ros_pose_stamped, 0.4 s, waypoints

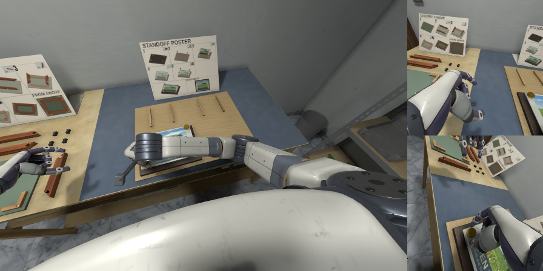R 389 162 69, 0 1 -100, 70 71 0, 15, tips 7 25 125, 24 66 126, 7 44 69, -10 42 62, -22 41 56. L 428 401 150, 28 -58 -77, -90 -44 0, 38, tips 11 -9 124, 21 -88 125, 5 -36 72, -9 -34 63, -20 -35 59. Base. Head -15 56. Camera 119 -18 584, 54 -14 -83, -26 -97 0
right_pose: {position: {x: 0.3894, y: 0.1623, z: 0.0689}, orientation: {x: -0.380, y: -0.925, z: -0.002, w: 0.001}}
right_gripper: {position: 0.0154}
right_thumb: {thumb_x: 0.0072, thumb_y: 0.0247, thumb_z: 0.1247}
right_index: {index_x: 0.0240, index_y: 0.0658, index_z: 0.1263}
right_middle: {middle_x: 0.0067, middle_y: 0.0443, middle_z: 0.0694}
right_ring: {ring_x: -0.0098, ring_y: 0.0420, ring_z: 0.0619}
right_little: {little_x: -0.0218, little_y: 0.0410, little_z: 0.0560}
left_pose: {position: {x: 0.4277, y: 0.4010, z: 0.1500}, orientation: {x: 0.797, y: -0.497, z: 0.291, w: 0.181}}
left_gripper: {position: 0.0377}
left_thumb: {thumb_x: 0.0112, thumb_y: -0.0093, thumb_z: 0.1240}
left_index: {index_x: 0.0213, index_y: -0.0880, index_z: 0.1250}
left_middle: {middle_x: 0.0053, middle_y: -0.0358, middle_z: 0.0720}
left_ring: {ring_x: -0.0090, ring_y: -0.0344, ring_z: 0.0630}
left_little: {little_x: -0.0203, little_y: -0.0351, little_z: 0.0587}
base: {forward: 0.0000, left: 0.0000, turn_left: 0.000}
head: {pan: -0.262, tilt: 0.979}

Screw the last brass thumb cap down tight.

right_pose: {position: {x: 0.3896, y: 0.1622, z: 0.0690}, orientation: {x: -0.380, y: -0.925, z: -0.002, w: 0.001}}
right_gripper: {position: 0.0002}
right_thumb: {thumb_x: 0.0080, thumb_y: 0.0405, thumb_z: 0.1234}
right_index: {index_x: 0.0256, index_y: 0.0506, index_z: 0.1240}
right_middle: {middle_x: 0.0067, middle_y: 0.0442, middle_z: 0.0694}
right_ring: {ring_x: -0.0098, ring_y: 0.0420, ring_z: 0.0616}
right_little: {little_x: -0.0214, little_y: 0.0410, little_z: 0.0553}
left_gripper: {position: 0.0372}
left_thumb: {thumb_x: 0.0114, thumb_y: -0.0093, thumb_z: 0.1235}
left_index: {index_x: 0.0217, index_y: -0.0875, index_z: 0.1254}
left_middle: {middle_x: 0.0054, middle_y: -0.0356, middle_z: 0.0724}
left_ring: {ring_x: -0.0091, ring_y: -0.0339, ring_z: 0.0638}
left_little: {little_x: -0.0197, little_y: -0.0352, little_z: 0.0586}
base: {forward: 0.0000, left: 0.0001, turn_left: 0.000}
